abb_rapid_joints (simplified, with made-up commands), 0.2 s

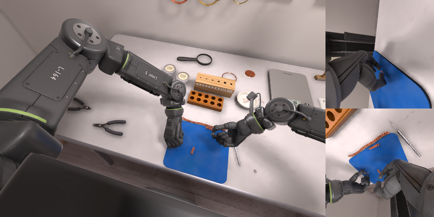R joints 79 53 -108 109 -56 50 -70, 375 -72 837, -30 94 -14, -12 -18 -98, 2, tips 14 29 90, 15 50 92, 6 37 62, -9 34 55, -19 34 49. L joints 87 19 -129 90 -36 61 10, 348 22 750, -13 -56 -82, 96 -28 4, 4, tips 15 -27 91, 15 -51 92, 5 -37 63, -8 -34 56, -18 -33 50. Torso joints 668. Camera 121 19 1325, 52 15 -84, 28 -96 0
T_ROB_R: MoveAbsJ [79.0,53.4,-108.1,109.4,-55.8,49.9,-70.2], v10, fine, tool0;
T_ROB_R: g_MoveTo 2.3;
T_ROB_R: Set_thumb [14.2,28.7,90.4];
T_ROB_R: Set_index [15.1,50.4,92.0];
T_ROB_R: Set_middle [5.5,36.8,61.9];
T_ROB_R: Set_ring [-8.5,34.0,55.0];
T_ROB_R: Set_little [-18.5,33.8,48.9];
T_ROB_L: MoveAbsJ [87.0,19.0,-129.0,89.9,-36.2,60.7,9.5], v10, fine, tool0;
T_ROB_L: g_MoveTo 3.8;
T_ROB_L: Set_thumb [14.7,-27.4,90.6];
T_ROB_L: Set_index [15.0,-51.1,91.5];
T_ROB_L: Set_middle [5.4,-36.5,62.6];
T_ROB_L: Set_ring [-8.1,-33.8,55.7];
T_ROB_L: Set_little [-18.1,-32.9,50.3];
Set_torso [668.4];

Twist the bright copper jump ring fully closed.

T_ROB_R: MoveAbsJ [79.0,53.5,-108.1,109.4,-55.8,49.9,-70.1], v10, fine, tool0;
T_ROB_R: Set_thumb [13.8,27.9,90.4];
T_ROB_R: Set_index [14.8,50.1,92.0];
T_ROB_R: Set_middle [5.5,36.8,62.0];
T_ROB_R: Set_ring [-8.6,34.0,55.0];
T_ROB_R: Set_little [-18.2,33.9,48.2];
T_ROB_L: MoveAbsJ [86.7,19.0,-129.0,89.7,-36.4,60.6,9.5], v20, fine, tool0;
T_ROB_L: g_MoveTo 3.3;
T_ROB_L: Set_thumb [14.8,-27.5,90.6];
T_ROB_L: Set_index [14.8,-51.3,91.6];
T_ROB_L: Set_ring [-7.7,-33.9,55.2];
T_ROB_L: Set_little [-18.0,-32.9,50.4];
